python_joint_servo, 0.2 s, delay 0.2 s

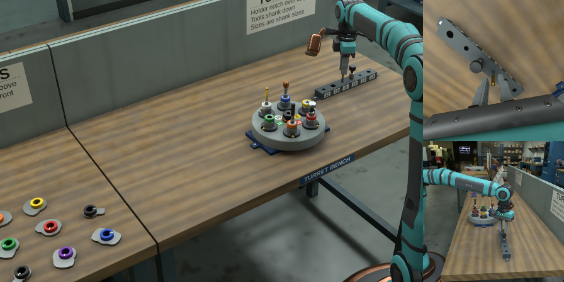R joints 18 10 90 0 80 -78, 728 -218 83, 0 0 -100, -87 50 0, 21. Base. Camera -675 1038 1102, 72 -37 -59, -47 -88 -3
arm.servo_j([0.316, 0.177, 1.563, 0.002, 1.394, -1.366])
arm.gripper.move(0.021)
base.move(0.000, 0.000, 0.000)

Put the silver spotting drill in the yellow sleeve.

arm.servo_j([0.317, 0.178, 1.562, 0.002, 1.394, -1.367])
arm.gripper.move(0.002)
